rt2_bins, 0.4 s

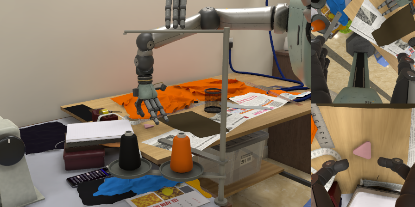R 653 -171 38, -3 3 -100, -70 71 5, 48, tips 0 -34 129, 23 101 130, 0 32 131, -23 101 131. L 512 2 434, 0 0 -100, 0 -100 0, 126, tips 0 76 145, 23 -74 147, 0 -74 147, -23 -74 147. Camera 391 1270 526, 15 -95 -28, -99 -15 -2

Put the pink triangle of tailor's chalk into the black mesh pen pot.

0 127 127 122 128 128 128 158 128 128 128 128 128 128 128 128 128 128 128 128 128 128 128 128 128 128 0 128 128 128 128 128 128 128 128 128 128 128 128
